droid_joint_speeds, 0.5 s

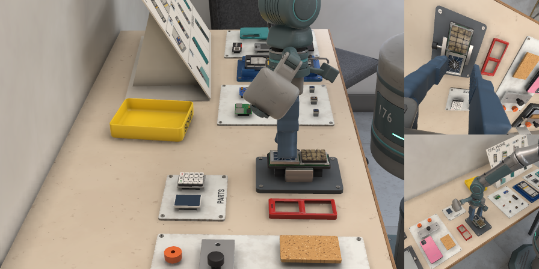R joints -18 32 104 12 37 37, 565 207 74, 8 16 -98, 46 87 18, 47. Torso joints 115. Camera 1088 1061 652, -35 -81 -48, -91 41 -3

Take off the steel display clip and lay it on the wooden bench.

[0.04, -0.03, 0.05, 0.03, -0.03, -0.07, 0.48, 0.000]
